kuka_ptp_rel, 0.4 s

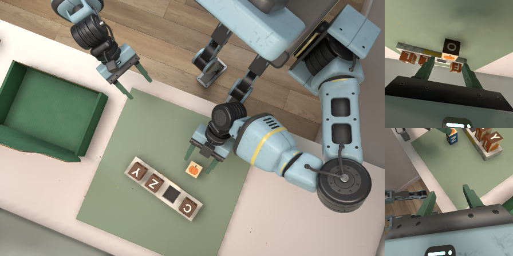R joints 107 59 -77 125 -76 54 -24, 435 -113 960, 8 70 -71, 99 -11 0, 66. L joints 144 35 -125 136 -134 78 -61, 491 173 922, 70 10 -71, -15 99 0, 66. Torso joints 378. Base. Camera 496 155 1839, -8 -7 -99, -65 76 0

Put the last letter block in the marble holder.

L: PTP_REL {A1 -2.84, A2 -0.64, A3 -1.28, A4 -1.98, A5 -3.33, A6 -0.39, A7 0.78}
